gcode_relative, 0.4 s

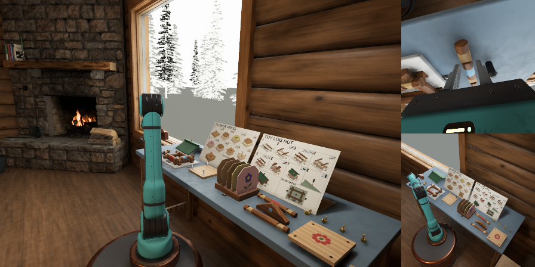R 391 544 29, 33 -1 -94, 4 100 0, 36. Base. Camera -448 -938 540, 63 74 -21, 76 -64 3

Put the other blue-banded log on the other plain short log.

G91 G1 X2.1 Y-0.5 Z-5.6
